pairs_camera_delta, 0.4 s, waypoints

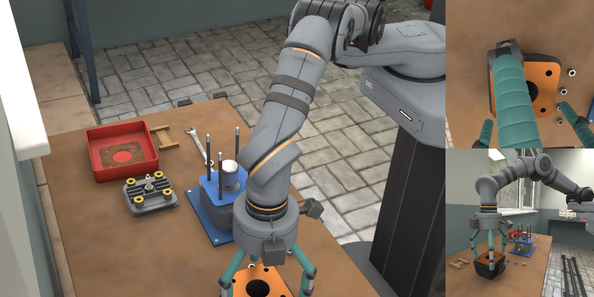R 67 244 973, 1 79 61, -93 -22 30, 128. Base. Camera 852, 0 -80 -61

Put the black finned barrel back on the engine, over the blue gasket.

position x=+0 y=+32 z=+24 rotation rx=-0.2 ry=+0.0 rz=+0.0
